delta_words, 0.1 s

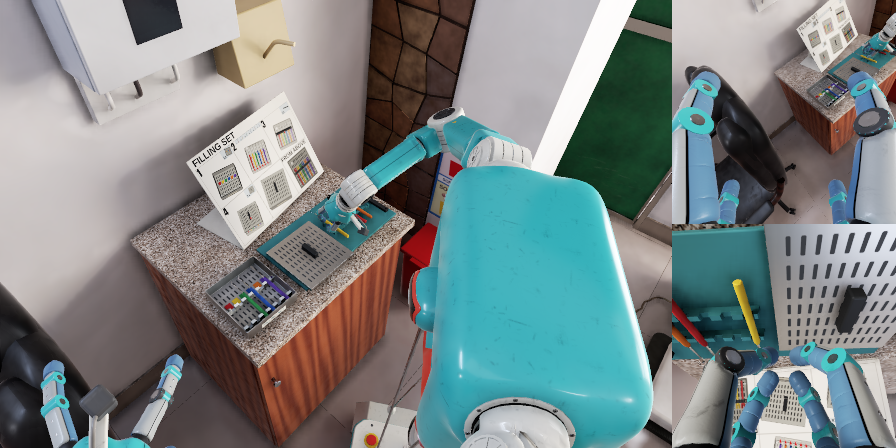R -10 932 873, -34 88 32, -94 -34 -5, 18, tips 0 -16 123, 16 0 123, 0 16 123, -16 0 123. L -211 451 160, -32 52 79, 75 -38 55, 126, tips 0 73 123, 73 0 123, 0 -73 123, -73 0 123. Base. Camera 1792, 1 74 68, 100 -1 0

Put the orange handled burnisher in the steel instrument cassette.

R right 39 down 5 away 48 tipnear 7 ccw 1 tipright 9t500500500i500500500m500500500r500500500 L left 1 tipaway 0 B500500500
